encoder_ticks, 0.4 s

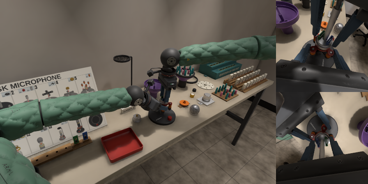R joints 116 36 -109 111 -72 79 162, 707 -86 129, 0 1 -100, 100 -6 0, 44. L joints 95 42 -98 120 79 -30 13, 699 -63 89, 26 -78 -57, -95 -32 0, 66. Torso joints 464. Camera 104 273 587, 80 -28 -54, -31 -95 4
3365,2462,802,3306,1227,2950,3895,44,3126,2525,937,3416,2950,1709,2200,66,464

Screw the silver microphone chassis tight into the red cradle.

3335,2469,840,3304,1212,2980,3440,44,3126,2525,937,3416,2952,1709,2198,56,463
